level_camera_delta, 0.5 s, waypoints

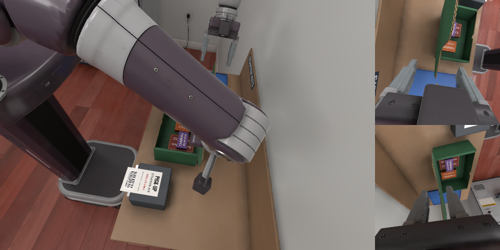R 89 379 230, 5 88 47, -99 -2 14, 36. L 138 378 553, -9 88 -46, -99 -2 14, 82. Base. Camera 656, 8 81 58, 99 -10 0

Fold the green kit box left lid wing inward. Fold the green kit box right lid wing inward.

R504566530500499499500 L490568470498500499454 B500500500
